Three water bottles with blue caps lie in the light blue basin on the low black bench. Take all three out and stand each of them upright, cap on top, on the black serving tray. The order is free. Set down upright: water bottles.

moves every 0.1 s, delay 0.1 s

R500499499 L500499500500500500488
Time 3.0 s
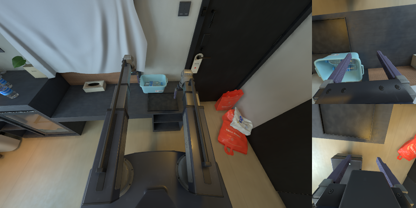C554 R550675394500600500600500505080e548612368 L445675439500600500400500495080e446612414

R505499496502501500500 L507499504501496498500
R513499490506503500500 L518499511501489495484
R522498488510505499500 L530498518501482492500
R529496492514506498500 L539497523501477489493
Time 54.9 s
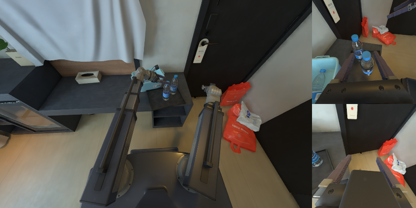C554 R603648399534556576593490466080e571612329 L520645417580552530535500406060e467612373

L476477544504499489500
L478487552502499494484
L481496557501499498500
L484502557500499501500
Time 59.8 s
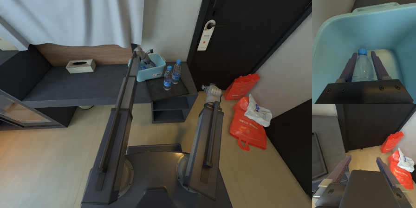C554 R603648399534556576593490465080e571612329 L499660483560576527535505407044e460612441

L500497501501501499500
L499497502
L500498501500500499500
hold
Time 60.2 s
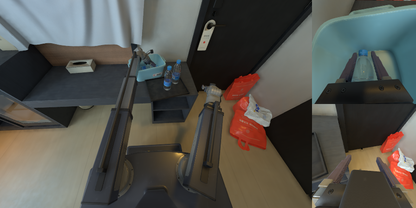C554 R603648399534556576593490465080e571612329 L499659482561575527534506406044e460612440

hold
L503504503499502504500
L507510505498505508493
L508515502497504511500
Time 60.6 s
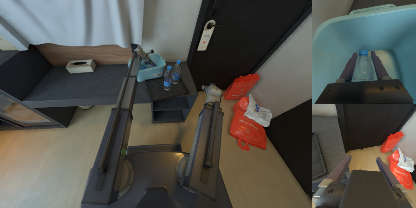C554 R603647399534556576593490465080e571612329 L500661483559577525532505406044e461612441

L504515496496501512500
L501509495497499508500
L500503497
hold
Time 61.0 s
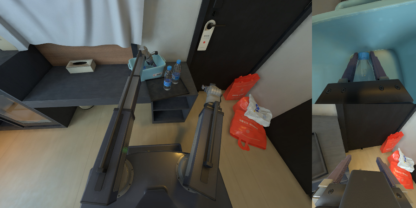C554 R603648399534556576593490465080e571612329 L502666482548585520530505405037e470612445

L499499499500500500463
hold
hold
hold
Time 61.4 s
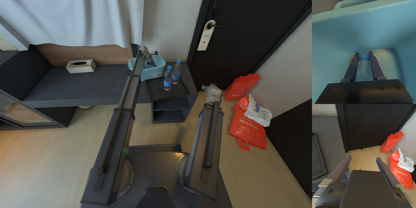C554 R603648399534556576593490465080e571612329 L502666482548585520530505405030e470612445

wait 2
L500495500501500497500
L500490500502500493500
L500485500504501489500
L500482499504501488500
L500482500504501489500
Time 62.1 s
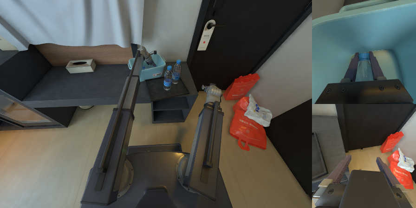C554 R603648399534556576593490465080e571612329 L502663482555581522530505405030e466612443

L500484500503501490500
L500489500
L501494500501500497500
L501497500501500499500
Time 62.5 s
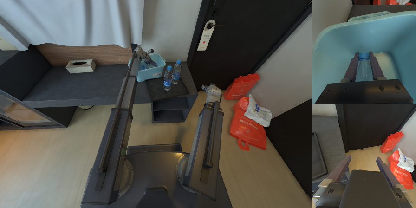C554 R603648399534556576593490465080e571612329 L502658482564573524530505405030e461612442

hold
R499498499 L500497499
R499496499 L500496499
R500493499e500494500 L500492499e500494500
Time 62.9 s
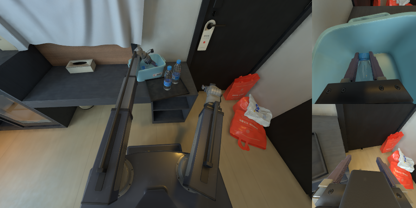C554 R603647399534556576593490465080e571612329 L502658482565572525530505405030e461612441

R500488500e500490500 L500488500e500490500
R500484500e500485500 L499484500e500485500
R500480499e500482500 L499480499e499482500
R500476499e500479499 L499476499e499479500
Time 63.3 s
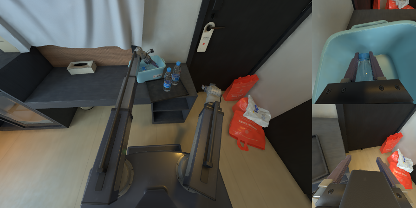C554 R603648399534556576593490465080e571613329 L502657482565572525530505405030e460613441

R500473499e499477499 L500473499e499477500
R499470500e499477498 L500470500e498477500
R499469499e499477498 L500469499e497477499
R500471499e499477498 L499471499e498477499
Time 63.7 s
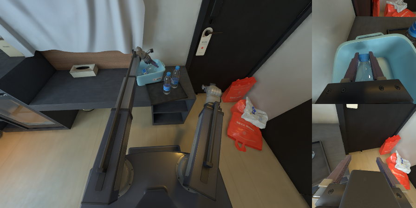C554 R603647399534555576593490465080e571614328 L502657482566570525530506405030e460614441

R500473500e500477500 L499473499e499477500
R500472500e500477500 L499472500e500477501
R500472499e500477499 L500472500e500477501
R500473499e500477499 L500473499e500477500
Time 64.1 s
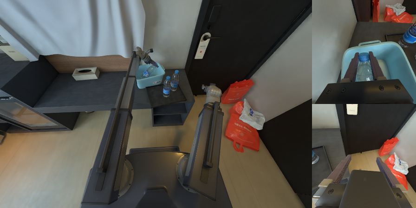C554 R603647399534554577593490465080e571614328 L502656482567570525530506405030e460614441

R500473500e500477500 L500473499e500477500
R500472500e500477500 L499472499e500477500
R499472499e499477499 L500472499e500477500
R499473499e499477499 L500472499e499477500
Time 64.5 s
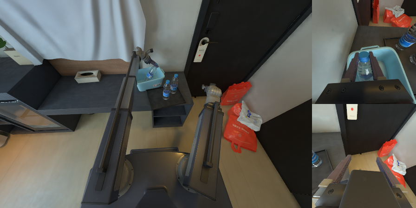C554 R603647399534554577593490465080e571614328 L502657482567570525530506405030e460614441

R500472499e500477499 L500472499e500477500
R500472499e500477499 L499472499e499477500
R500472499e500477500 L499472499e499477500
R499473499e500477500 L499472499e499477500
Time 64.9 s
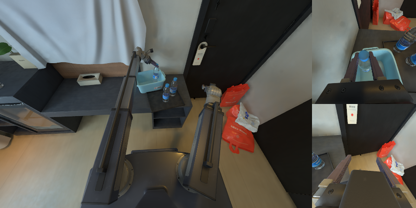C554 R603647399534554577593490465080e571614328 L502657482567570525530506405030e460614441

R500473499e500477500 L500471499e499477500
R500473499e500477500 L499471499e499477500
R500472499e500477500 L499470499e498477500
R500472499e500477500 L499471499e499477500
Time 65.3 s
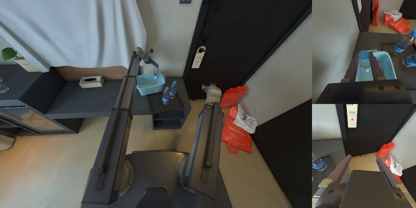C554 R603647399534554577593490465080e571614328 L502657482566570525530505405030e460614441

R500473499e500477500 L500472499e500477500
R500473499e500477500 L500472499e500477500
R499473499e500477500 L499472499e499477500
R499473499e500477500 L499472499e499477500
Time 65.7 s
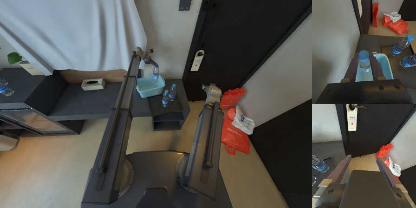C554 R603647399534554576593490465080e571614328 L502657482566571525530505405030e460614441

R499475499e500477501 L499473499e500477500
R500478499e501477502 L500477499e502477501
R500483499e501482502 L500481499e502482501
R500488499e500489501 L500487499e501489501
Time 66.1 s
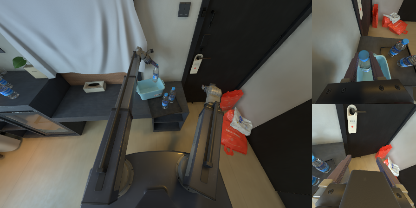C554 R603648399534556576593490465080e571614328 L502658482565572525530505405030e460614441

R500494499 L499493499
L499496499
hold
hold
R499498499
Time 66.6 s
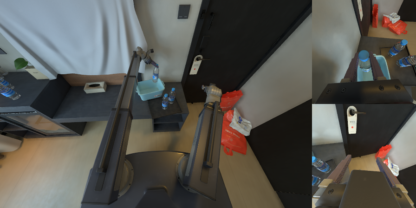C554 R603648399534556576593490465080e571612328 L502658482565572525530505405030e460612441

hold
L499497494
L499496485500500499500
L498495474
L497495464500500498500
L496494456500500498500
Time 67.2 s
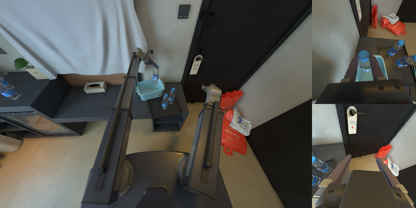C554 R603648399534556576593490465080e571612328 L502657477566571525530505405030e460612436

L496494452500501497500
L496494450499501497500
L496494450499500497500
L496494450
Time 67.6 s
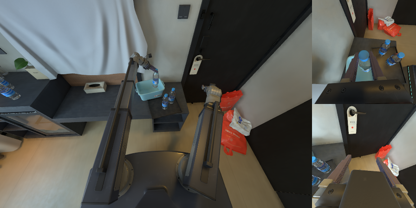C554 R603648399534556576593490465080e571612328 L501656458569568524530503405030e457612417

L496496449500500498500
L496497452499501499500
L497498456
L497498462499500500500
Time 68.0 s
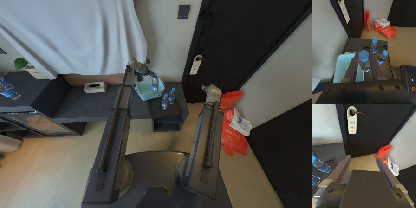C554 R603648399534556576593490465080e571612328 L499654437571567523530501405030e455612397

L497498469
L498498479
L499498490
hold
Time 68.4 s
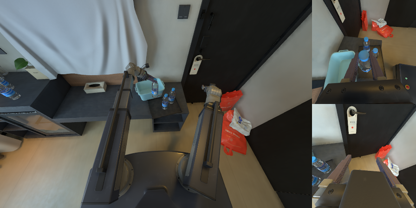C554 R603648399534556576593490465080e571612329 L498654424571567523530500405030e454612385

hold
hold
R500502500e500503500 L499501499e499503501
R500507500e500509500 L499506499e499509501
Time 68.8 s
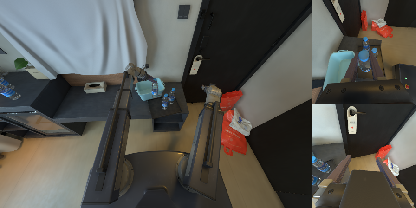C554 R603648399534556576593490465080e571612328 L498654423571567523530500405030e454612384

R500514499e500516500 L500513499e499516501
R500520499e500520500 L500519500e500520501
R500525499e501523501 L500525500e501523502
R500528500e501523503 L499528499e502523502
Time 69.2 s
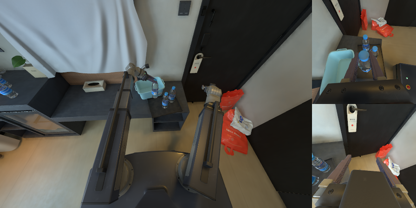C554 R603648399534556575593490466080e571611329 L498655423571567523530500405030e454611384

R499526500e500523502 L499525499500500499500e500523501
R499525499e500523501 L499524499e500523501
R500525499e500523500 L499524500e500523501
R500525499e501523500 L499524499e500523500
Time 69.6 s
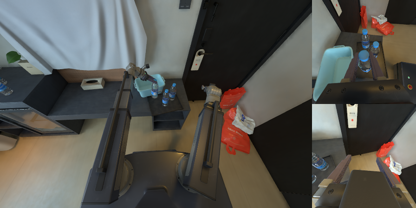C554 R603648399534557575593490466080e571611329 L498655423570568522530500405030e454611384

R500525500e500523501 L500524499e500523500
R499523499e500523500 L500523499e500523500
R500524499e500522500 L500524500e500522501
R500524499e500523500 L499524500e500523501
